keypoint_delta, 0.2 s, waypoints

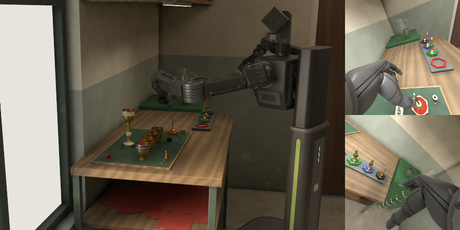R 450 365 2627, 0 100 0, -90 0 43, 81, tips 13 -10 103, 18 89 104, 3 90 105, -11 90 102, -24 88 86. L -6 484 2208, 35 93 8, 22 1 -98, 45, tips 12 0 104, 13 -78 105, 6 -37 62, -8 -34 56, -18 -33 50. Base. Camera 1394, 0 23 97, 100 -1 0

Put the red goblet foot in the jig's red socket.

R500500501500499498500500499t500500500 L482506477498500502502500494t500500500i500500500m500500500r500500500l500500499 B500500500
